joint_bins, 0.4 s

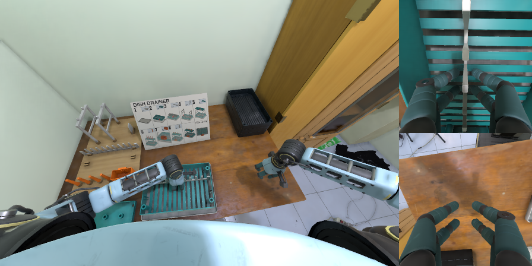R joints 32 74 -68 121 -121 68 134, 334 -299 130, 0 0 -100, -9 100 0, 22, tips 19 -19 131, 19 19 131, -19 19 131, -19 -19 131. L joints 13 32 -60 106 26 -85 66, 306 114 43, 1 1 -100, -99 -12 -1, 21, tips 19 18 130, 19 -18 131, -19 -18 130, -19 19 131. Torso joints 786. Base. Camera 124 1 755, 57 2 -82, 3 -100 0

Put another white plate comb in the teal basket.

128 128 128 128 128 128 128 50 128 128 128 128 128 128 128 128 128 128 128 128 130 132 133 146 133 113 131 65 128 131 129 128 125 128 128 125 129 128 130 128 128 128 128 128
